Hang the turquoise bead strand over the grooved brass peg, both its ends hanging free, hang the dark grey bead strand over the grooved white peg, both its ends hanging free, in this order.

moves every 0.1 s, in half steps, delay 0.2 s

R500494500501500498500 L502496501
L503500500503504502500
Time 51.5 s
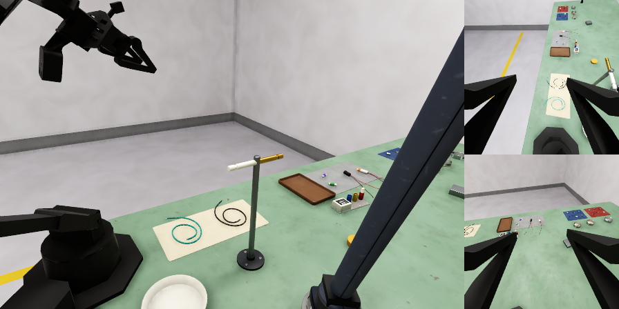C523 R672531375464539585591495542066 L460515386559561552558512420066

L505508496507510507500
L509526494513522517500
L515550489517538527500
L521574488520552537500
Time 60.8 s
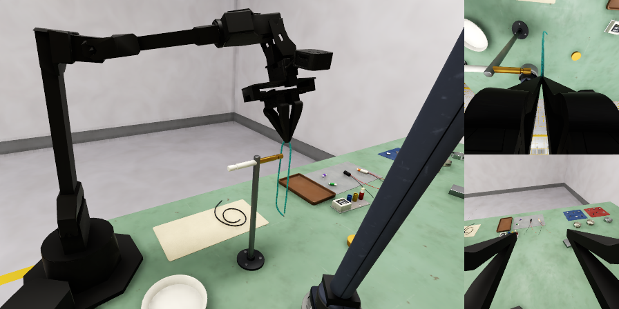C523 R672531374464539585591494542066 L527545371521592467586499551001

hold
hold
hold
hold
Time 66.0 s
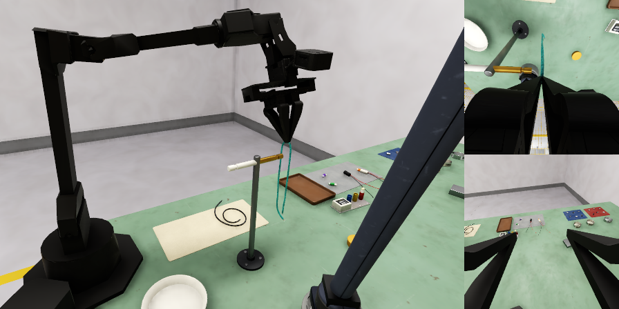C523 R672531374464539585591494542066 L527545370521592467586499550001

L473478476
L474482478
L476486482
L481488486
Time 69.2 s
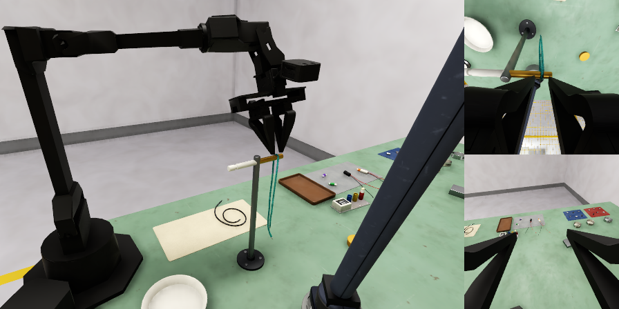C523 R672531374464539585591494542066 L522549366521592467586499551018

hold
hold
hold
hold
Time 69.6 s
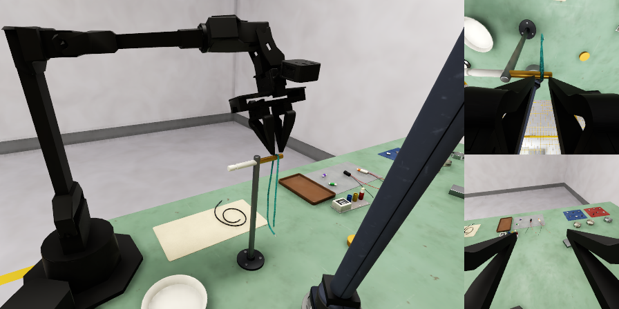C523 R672531374464539585591494542066 L522549366521592467586499551018

hold
hold
L497464498503494492500
L496448499500484493500
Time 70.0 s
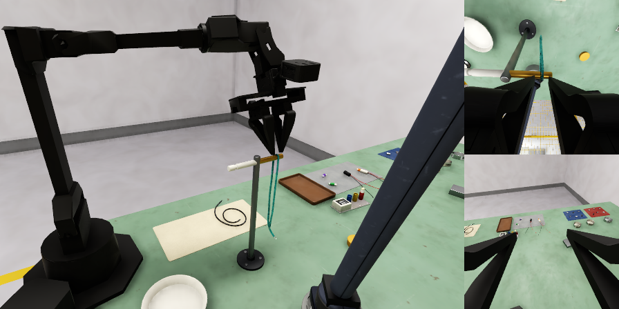C523 R672531374464539585591494542066 L522549366521592467586499551018

L496432505500470493500
L495424511500460493500
R499496502 L493436520499454494500
L489452529498452496500
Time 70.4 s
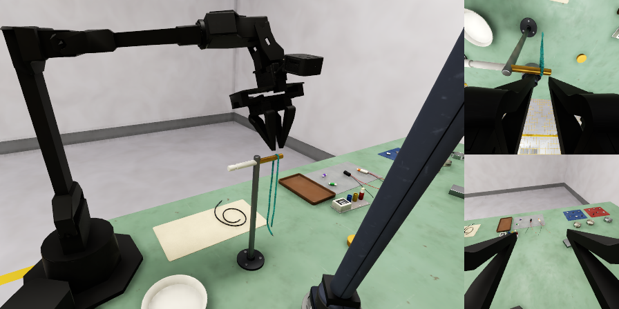C523 R672531374464539585591494542066 L522546366523592468581500559018

L486470539498452496500
L488484548498450496500
L486498554498450496500
L489508556498450496500
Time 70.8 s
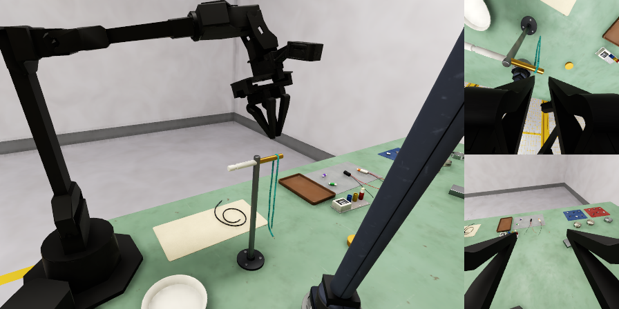C523 R672531374464539584591494542066 L521542371529592473563503578018

L488512558498450496500
L488516561498450499500
L491532563497450500500
L494548563495450504500
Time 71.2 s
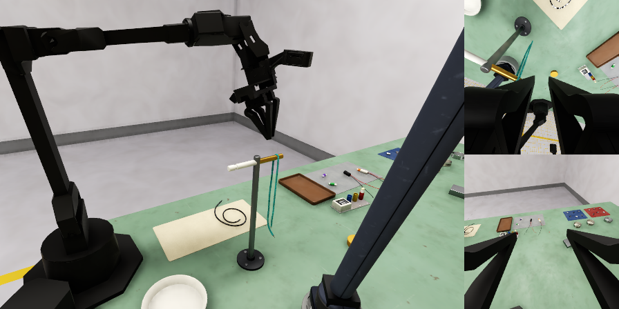C523 R672531374464539584591494542066 L520546380534592479539507592018

L497556559495450506500
L498558553497452508500
L498558548497452508500
L497556542499452509500
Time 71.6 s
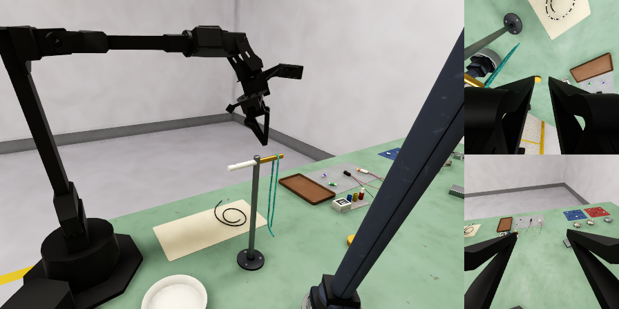C523 R672531374464539584591494542066 L519554389536592486512510599018

L495560541499450509500
L496564539499452509500
L498568540499452509500
L499570539499452512500
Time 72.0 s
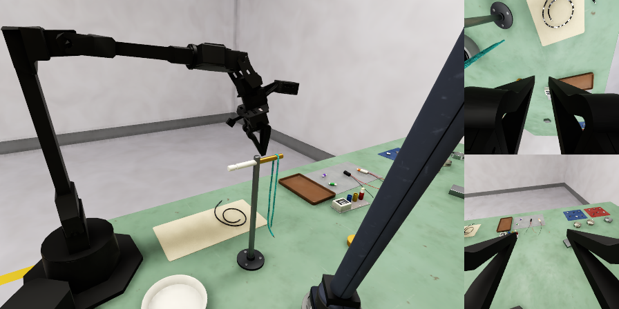C523 R672531374464539584591494542066 L519563395533594494485512598018

L501570533499452512500
L500570524499454512500
L497568518500454510500
L493564513500454510500
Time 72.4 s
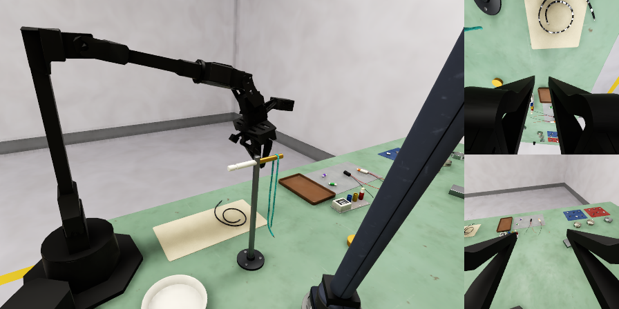C523 R672531374464539584591494542066 L519574401528596501458511590018

L490560507500454510500
L487556501499454509500
L486554492499454509500
L482552487499454509500
